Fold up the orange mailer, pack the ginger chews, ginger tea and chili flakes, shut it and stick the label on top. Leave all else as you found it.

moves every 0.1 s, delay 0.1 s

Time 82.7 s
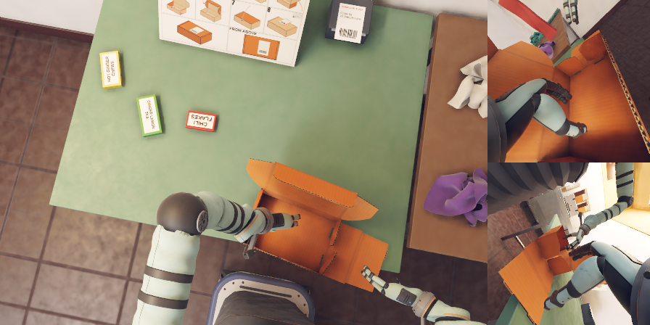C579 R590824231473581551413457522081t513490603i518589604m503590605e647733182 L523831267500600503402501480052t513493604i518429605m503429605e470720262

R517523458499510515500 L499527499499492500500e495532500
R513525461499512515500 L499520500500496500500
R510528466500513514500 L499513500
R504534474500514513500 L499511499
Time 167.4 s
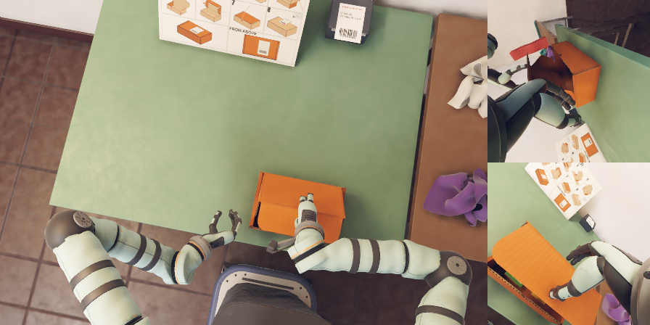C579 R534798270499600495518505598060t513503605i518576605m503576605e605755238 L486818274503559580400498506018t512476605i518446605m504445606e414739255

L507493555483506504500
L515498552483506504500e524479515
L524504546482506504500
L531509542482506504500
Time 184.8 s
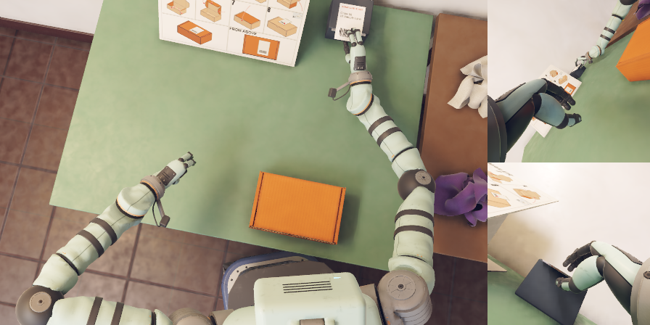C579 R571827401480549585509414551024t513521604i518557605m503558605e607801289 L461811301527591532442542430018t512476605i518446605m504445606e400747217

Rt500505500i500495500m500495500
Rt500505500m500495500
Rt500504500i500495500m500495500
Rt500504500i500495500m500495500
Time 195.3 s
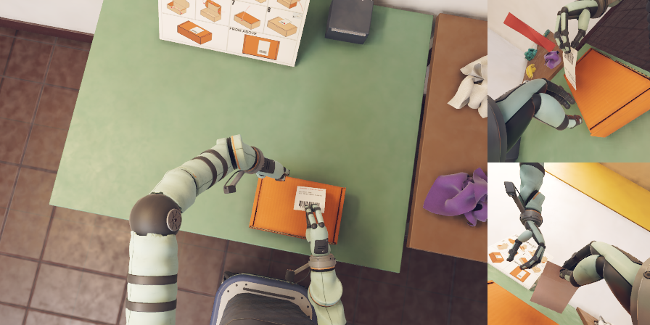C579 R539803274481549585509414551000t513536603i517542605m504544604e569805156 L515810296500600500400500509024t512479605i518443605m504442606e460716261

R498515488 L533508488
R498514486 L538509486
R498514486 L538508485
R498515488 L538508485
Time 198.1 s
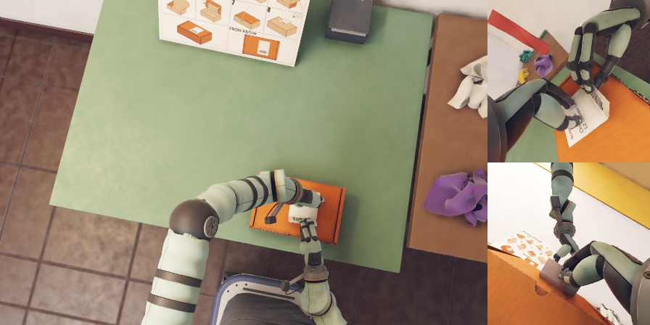C579 R538820266480549585509414551000t514533604i518545605m504545604e584805156 L540825280501600500400501509023t512479604i516443605m503442605e475727260

R499491493t499493501i500508501m500506501 L497507491i501498500
R498488491t499493500m500505501 L497507492t502501500i502498500m501500500
R498487488 L498507493
R497487484t500501499i500502500m500503500 L498507495t503502501i502498501
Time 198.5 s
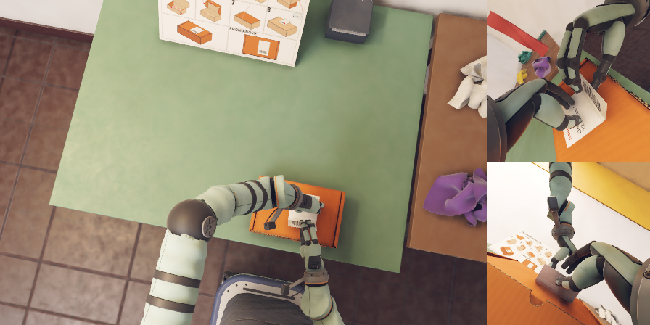C579 R538817264480549585509414551019t512521605i518553605m504551605e583805153 L540825277500600500400500509023t512478604i517443605m503442605e475726260

R496489479t501506499 Lt502502501
R495491476t504511498e497496478
R496494482t506516498e496497483 Lt495503500m499499501
Rt507518497
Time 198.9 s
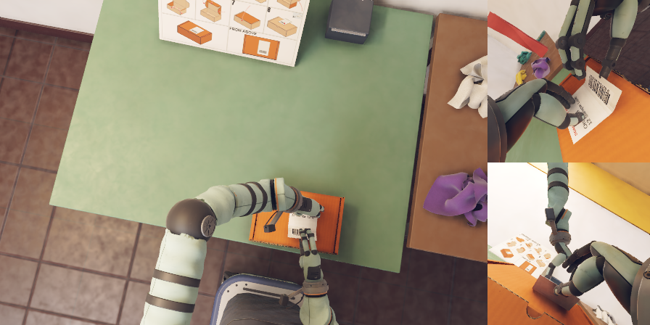C579 R536814257481548585509414550031t508511605i518554605m504554605e582804146 L540825275500600499400500509022t520478604i519443605m504443605e474725260

Rt507519497 Lt492503500i499498500
Rt508519496 Lt493503501
R499496497498500500500t508519496 Lt493503501i499497501m500498502
R500499499491500501500t502504500e484498489 Lt493503501i499497501m500497502
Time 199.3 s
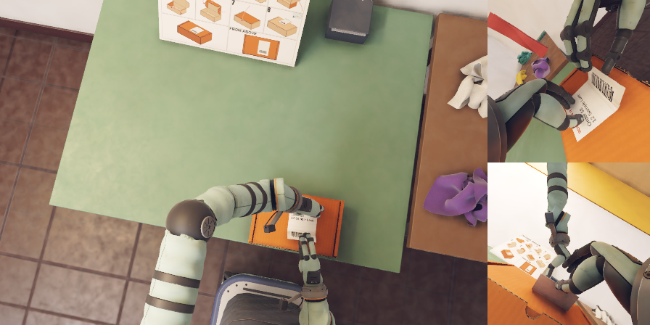C579 R536813255480548586509414550018t513524604i518555605m504554605e582804145 L540825275500600500400501509023t515479604i519443605m503443605e474726260

R502501502486500503500t498495502e469497485 Li499498501
R502499503485500503500t497492502e474497490 Lt493503500
R502498503485500502500 Lt493504500i499497500
R501500503484500503500
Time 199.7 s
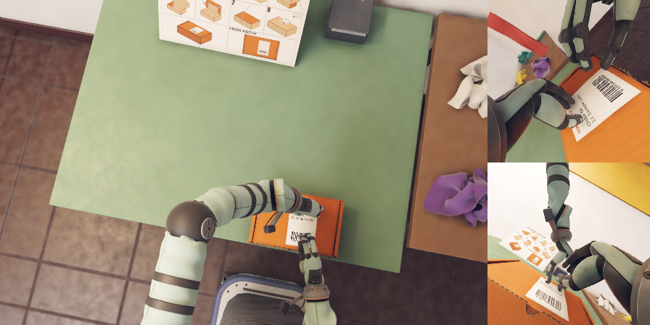C579 R537814255479561576512424564015t514527604i518555605m504554605e573803140 L540824275500600500400500509023t513478605i518443606m503443605e474726260

R501503503482500503500
R502502503481500503500
R501501502482499503500e515503522 Li500499500
R500501502483499503500e514502523 Lm500496501
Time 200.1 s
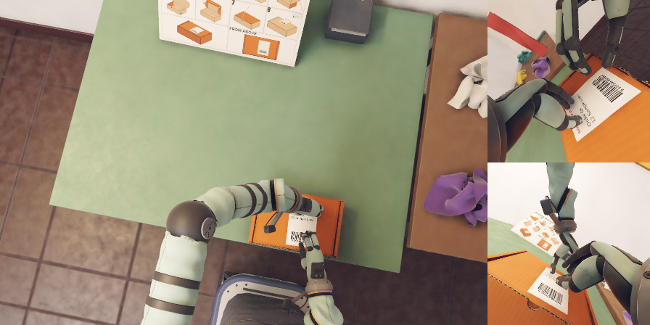C579 R537815255476577559514443581018t513524604i518555605m504554605e581804147 L540825275500600500400500509024t512479604i517441605m503443605e475726260

R500501503485500502500e512501523 Lm500496502
R501501502489500501500
L498507501500500500500i500500501m500496502
R500499501 Lt495504501
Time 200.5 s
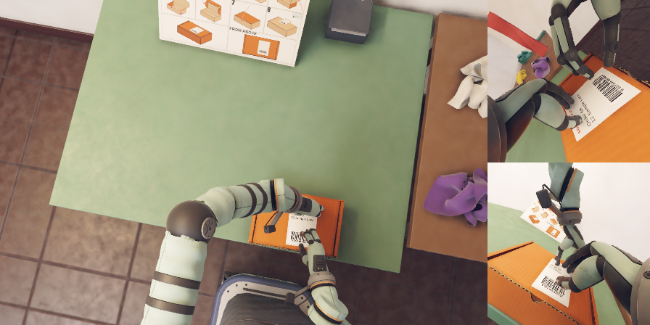C579 R537816255474587541515462591018t513524604i518555605m504554605e586805156 L540825275500600500400500509024t512479604i517441605m503443605e475725260

Li501500501
Li501500500
Li501501500m500496502
hold
R500500502 Lm500495502
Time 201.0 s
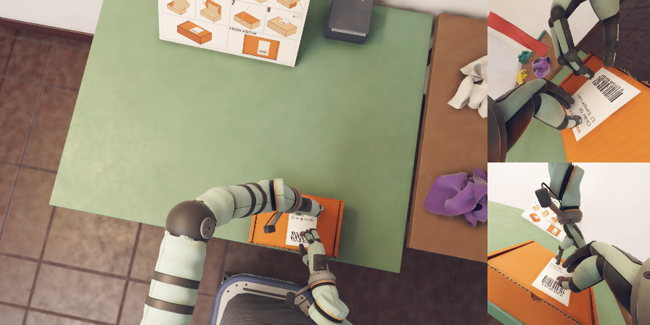C579 R537816255474588540515462591018t513524604i518555605m504554605e586805156 L539824275500600500400500508024t512478605i518441606m504443605e474725260

R500500503 Lt496505500
Lt497505500
Li500501499m500495501
hold
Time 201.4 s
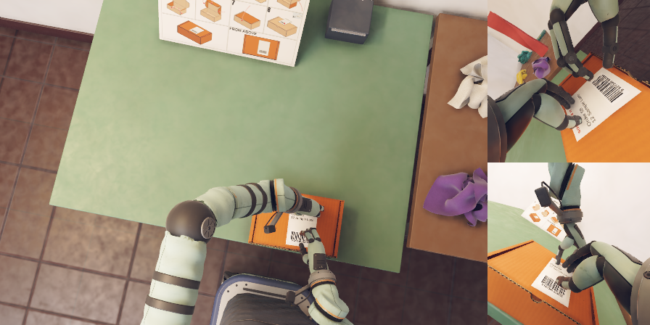C579 R537816256474588540515462591018t513524604i518555605m504554605e585805157 L540824275500600500400500508024t512479605i518442606m504443605e474725260

R499500500501500500500 L498507502
R498501497507500499500 L499506504
R497503494513500498500e504499483 L500506508m499495502
R496504493516500497500e501498479 L501506513t499499500i500501500m499499501
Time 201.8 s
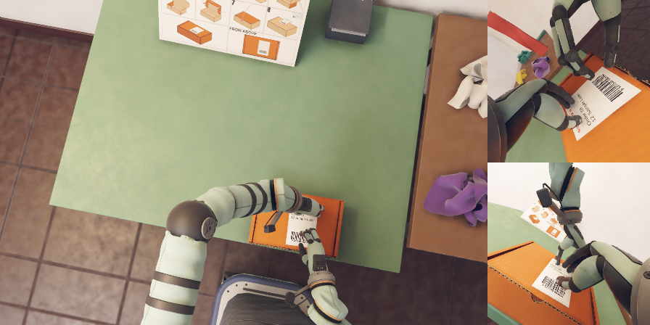C579 R537816255474586544515458590018t513524604i518555605m504554605e586805155 L540825275500600500400500509024t513479604i518443605m504442605e475725260

R496505493516500497500e495498478 L501506517t499493499i499503500m500502500
R496505494516500498500e495497481 L501506519t499488497i499506499m500503499
R496505494516500498500e497497485 L502506518m500503499
R496505494515500497500e499498490 L502506515t498495499
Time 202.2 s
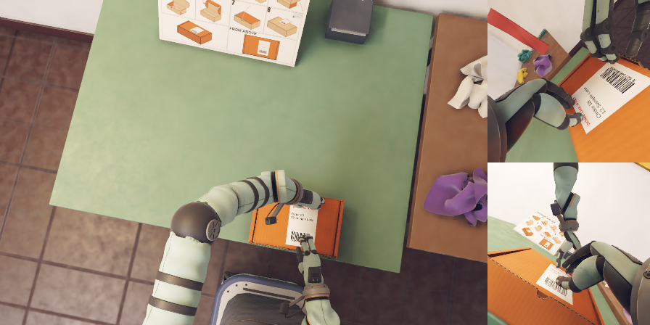C579 R536818252477574564513437577018t513524604i518555605m504554605e585804146 L540825281500600500400500509017t516474603i518446604m504444604e477727259

R495505494514500497500e504499497 L500505511t498510502i500493502m500496502
R497502497509500499500e505500501 L499505507t497513503i501490503m500495503
R499499500 Lt496515503i501488503m500495502
Lt496514503i500488503
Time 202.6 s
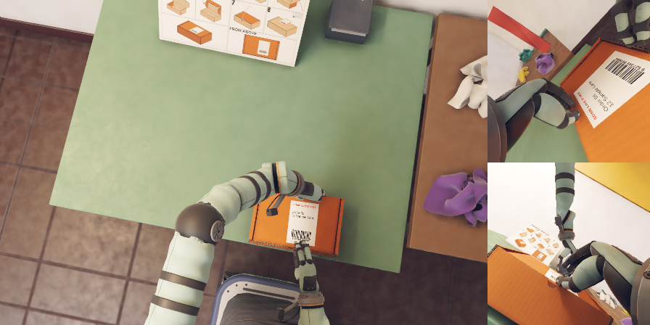C579 R534819250479561577511424564018t513524604i518555605m504554605e586803144 L541825285500600500400500509012t515471602i518449604m504445604e478729259

Lt496514502i500488502m499495502
Lt495513502i500489502
Lt494513502i500489502m500499501
Lt494513502m500501500
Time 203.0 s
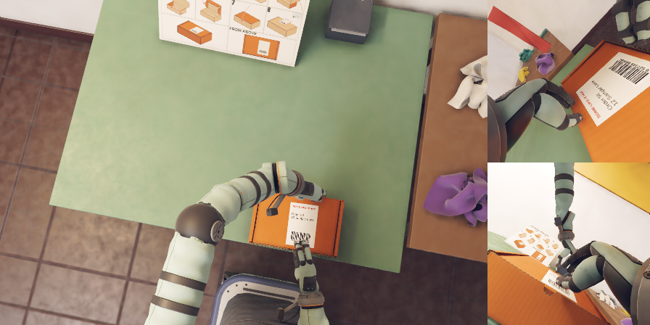C579 R534819250479561577511423563018t513524604i518555605m504554605e586803144 L541824285500600500400500509022t515477604i518444605m503440606e478729259

Re517500513 Li500490501m500502499
Re538498533 Lt494513501
Re546494547 Lt494513501
R500500502e542490554 Lt493513501i500495501
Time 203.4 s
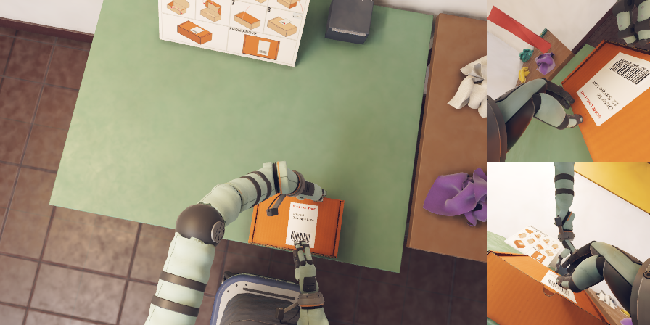C579 R534819250479560577512423563018t513524604i518555605m504554605e594803151 L541824285500600500400500509025t514478605i518439606m503442605e479729259

Re535486557 Lt493512500i500497501
R499500501e527482558 Li500498501
Re519478559 Li500498500
Re511476558 Li500499500
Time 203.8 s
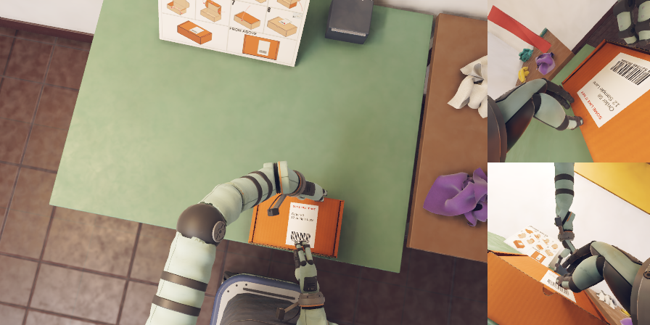C579 R534819250479560577512423563018t513524604i518555605m504554605e609797175 L542824285500600500400500509030t512482605i518438606m503442605e479729259

R499500502e504475557 Lt500495499i500505499m500501500
Re497474554 Lt502487498i499510498m500503499
Re491473551 Lt502480495i499515496m500505498
R498499500e485473547 Lt503475493i499518496m500506498
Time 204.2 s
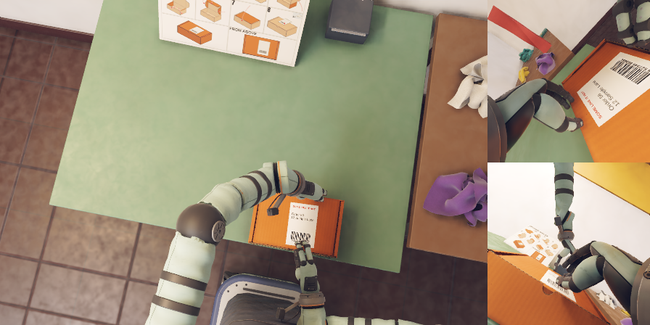C579 R534819250479560577512423563018t513524604i518555605m504554605e611786200 L541824285500600500400500509030t512483605i518438606m503443605e478729259

R500503492499500499500e489485526 L500500500t501480495i500509498
R503506480e496502501 L501489499t499507503i500491503m500496502
R504511474e500511488 L501485498i500488503m500494502
R502517476e498513485 L500490497t499514503i500491502
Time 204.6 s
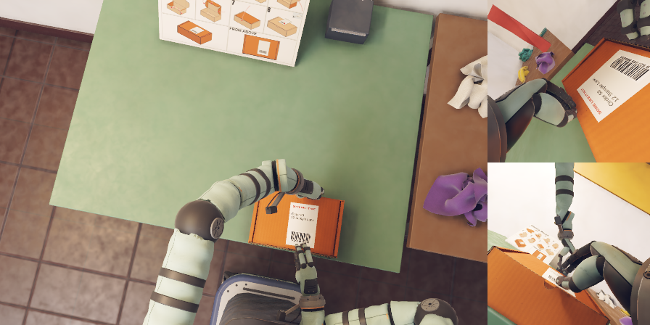C579 R535821247479561577511423563018t513524604i518555605m504554605e607780211 L541823286500600500400500509003t514465601i518451603m503448604e478727259

R501521488e495510490
R500524501e493508494
R500518508e496505495 L499500500
R501507508e500502497
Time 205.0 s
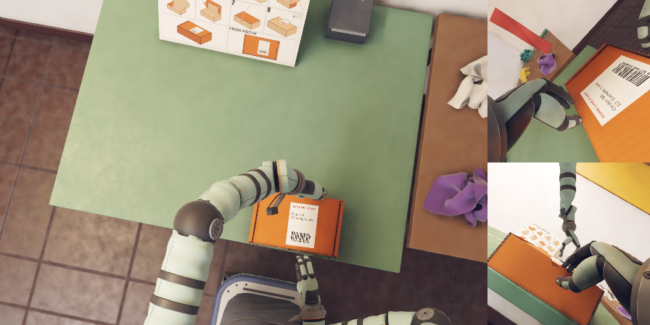C579 R536830241479560577511423563018t513524604i518555605m504554605e605785206 L541821286500600500400500509024t513479604i518442605m503442605e478726259

R502500508e502499500
R502498510e502498502
R502498513m499501501e502497502
R502499514e503498500
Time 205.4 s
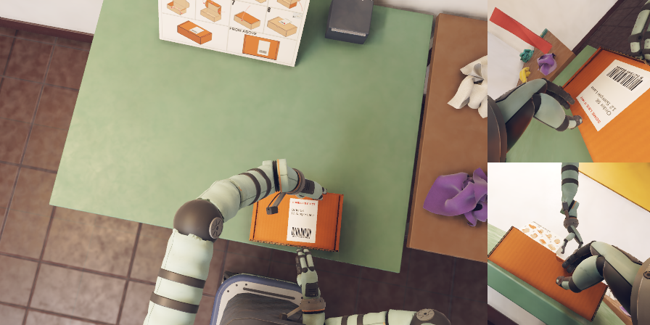C579 R537832246479561577511423563018t513524604i518555605m504554605e606785205 L541821286500600500400500509024t513479604i518442605m503442605e478726259

R502499513e503499499
R502499510e502500500
R501499506e501500501
hold
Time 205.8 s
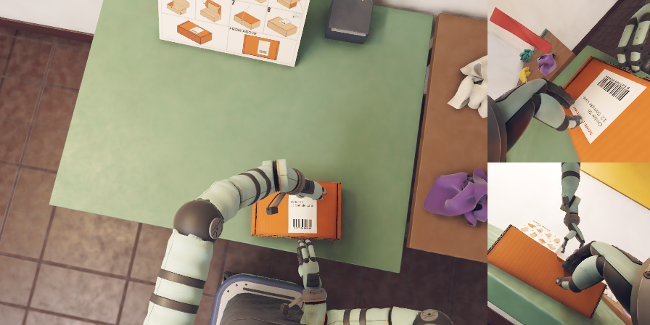C579 R538832252479561577511424563018t513524604i518555605m503555606e607785205 L541821286500600500400500509024t513479604i518442605m503442605e478726259

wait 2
Rm501500500
hold
R498498497 L499499500
hold
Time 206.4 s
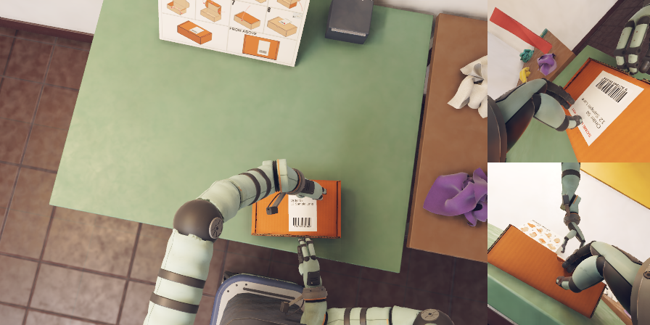C579 R538832252479561577511423563018t513524604i518555605m504555606e607785205 L541821286500600500400500509024t513479604i518442605m503442605e478726259

hold
R500499501 L494499499500495500500
R500499503e500500498 L489500500500490500500
L488501502500488500500
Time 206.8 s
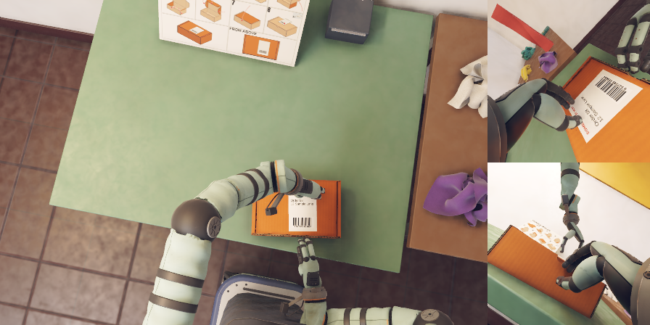C579 R538832252479561577511424563018t513524604i518555605m504555606e607785205 L539822286500600500400500504024t513479604i518442605m503442605e477725259

L489502502500489500500
Rm499500500 L493506500500493500500
L498510498
L500507488
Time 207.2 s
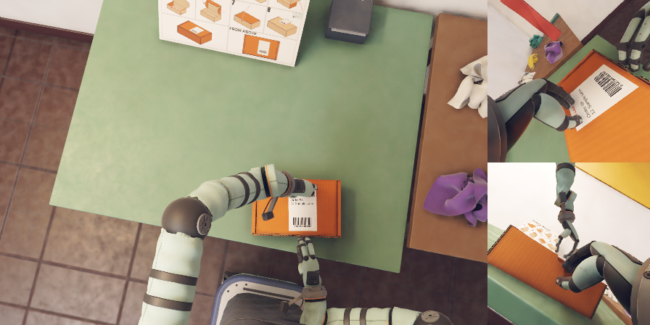C579 R538832253479561577511424563018t513524604i518555605m503555606e607785204 L535824287500600500400500490024t513479604i518442605m503442605e472725260

L499504478
L499504474
L499503472
L499503472t501500501
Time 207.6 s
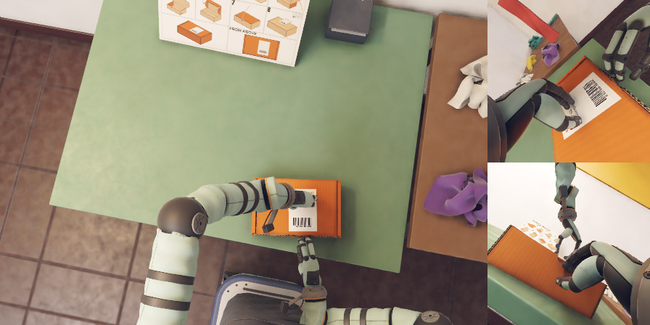C579 R538832253479561577511423563018t513524604i518555605m503555606e607785204 L536825279500600501400500490023t512479604i517443605m503443604e470725260

L499503472t502500501m501498501
Rm501500500 L499503472
L499502474i501499501
L500496485
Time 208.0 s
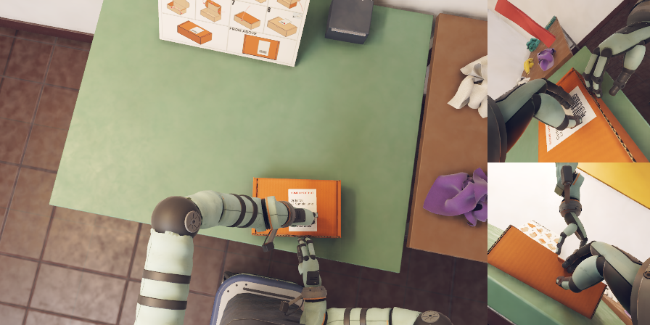C579 R538832253479561577511423563018t513524604i518555605m503554605e607785204 L536825268500600501400500490023t511478605i517443605m504442605e468725261

L503491500t502501500m500499501
L507491521i500501499
L510495538m499501500
L511497546t499500500
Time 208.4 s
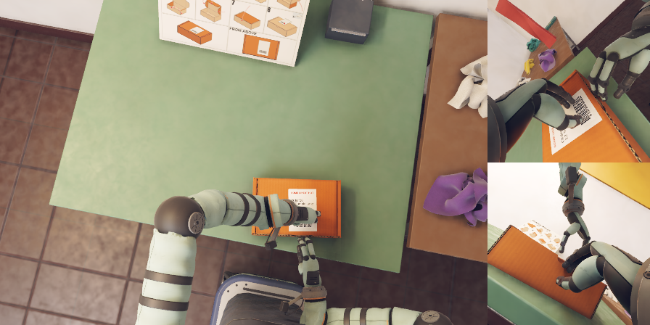C579 R538832253479561577511423563018t513524604i518555605m504554605e607785204 L538823272500600500400500490025t513479605i518443605m504441606e469722260

L510498543m500501499
Rm499501500 L506504526
L501510506
L499507489
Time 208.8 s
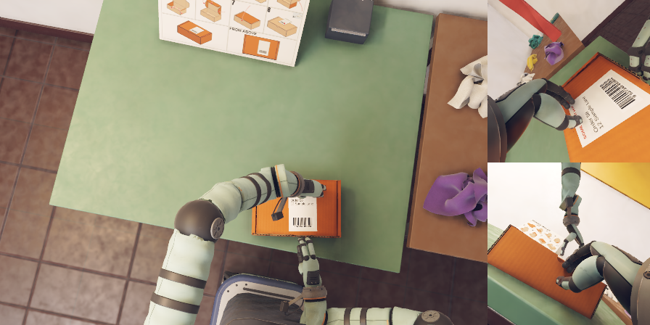C579 R538832253479561577511424564018t513524604i518555605m504554605e607785204 L541824287500600499400500491024t512479605i518443605m504442605e478726259

L498504478
L499504473t503501500
L499504472
L499503472t504501500m500499501
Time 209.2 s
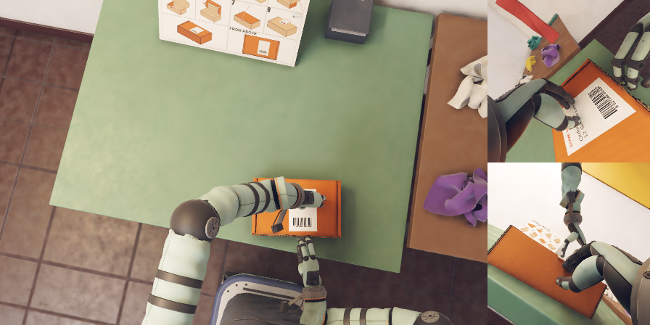C579 R538832253479561577511423563019t513524604i518555605m503555605e607785204 L541825279500600500400500490023t511479604i518443605m504443604e476725259

L498503472i500498501
Rm501500500 L498503472t503501501
L499503473
L499503482m500498501
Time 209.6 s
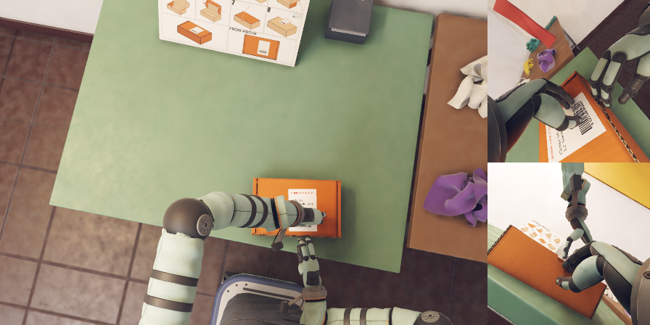C579 R538832253479561577511423563018t513524604i518555605m504555605e607785204 L541825268500600501400500490023t513479604i518443605m504443605e473725260

hold
hold
hold
R506486486t500494501i500506500m499507500e515501486 L494485498t503507500i500494500m500492501
R513472474t500488501i500512500m499513500e529500473 L486469500t503515500i500487500m500485501
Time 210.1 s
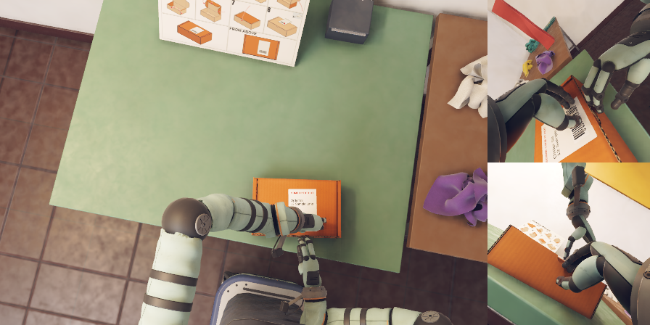C579 R538832253479561577511423563018t513524604i518555605m504555605e607785204 L541825265500600500400500490023t512478604i518442605m503443605e472725260

R519464474t500485500i500515500m500515500 L476468502t500517500i500484500m500484500
R523462479m500510500 L465476504t499517500i500484500m500485499
R525462482 L459482507i500489500m500490499
R523464485 L456486509
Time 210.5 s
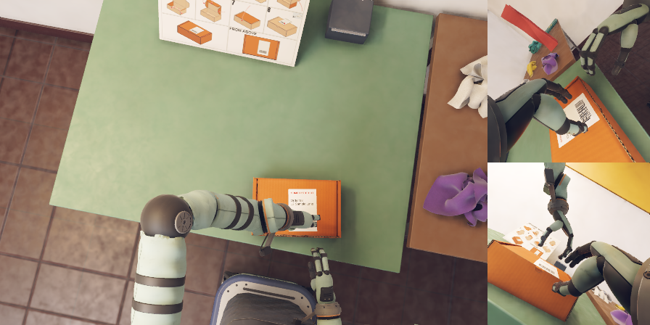C579 R546819243479561576511424564046t513511605i518569605m503569605e621781195 L532814267500600500400500490058t514495605i518426606m503425606e462714260

R514477491e517485496 L456487509t499503500
R505491497 L456488508
L457488507
L460488506
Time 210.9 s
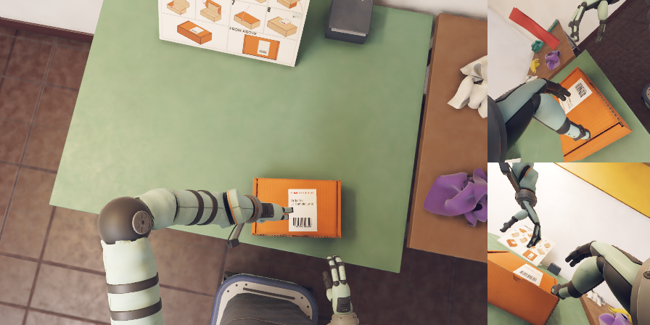C579 R553809239479561576511424564050t513508604i518571605m503571605e629775193 L513808271500600500400500490070t513502605i518420606m503420605e446707258

L475492503
L491496500
hold
hold
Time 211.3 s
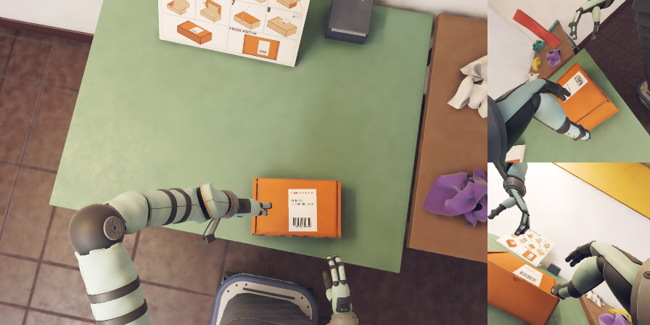C579 R552809239479561577511424563050t513508604i518571605m503571605e629775193 L502805272500600500400500490070t513502605i518420606m503420605e438704254

hold
hold
hold
hold
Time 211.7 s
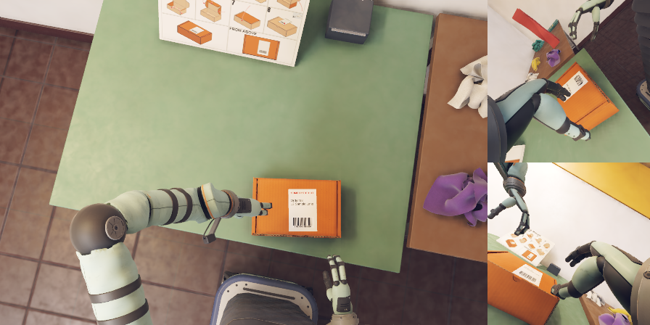C579 R553809239479561577511424563050t513508604i518571605m503571605e629775193 L502805272500600500400500490070t513502605i518420606m503420605e438704254

hold
hold
hold
hold
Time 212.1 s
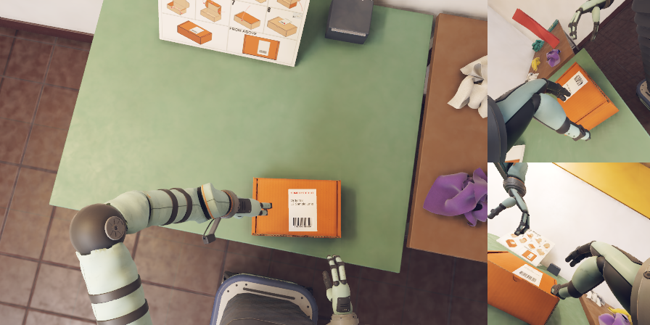C579 R553809239479561577511424564050t513508604i518571605m503571605e629775193 L502805272500600500400500490070t513502605i518420606m503420605e438704254

hold
hold
hold
hold
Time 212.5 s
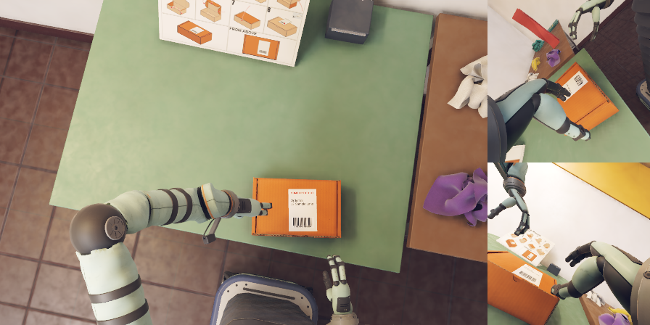C579 R553809239479561577511424563050t513508604i518571605m503571605e629775193 L502805272500600500400500490070t513502605i518420606m503420605e438704254

done
